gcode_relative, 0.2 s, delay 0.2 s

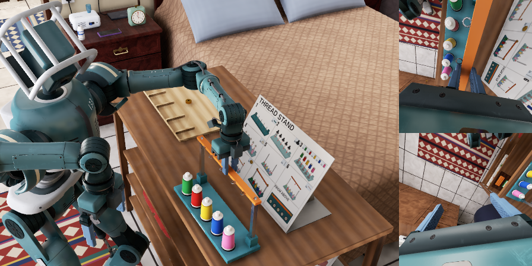R 415 -290 368, 0 0 -100, 0 100 0, 110. L 541 174 219, 0 -1 -100, 59 80 0, 21. Base. Camera 953 -899 1220, -35 72 -60, 90 43 0

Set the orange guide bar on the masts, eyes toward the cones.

T2 G91 G1 X-0.1 Y-0.1 Z-4.5 A0.0 B0.0 C0.0 S0.1
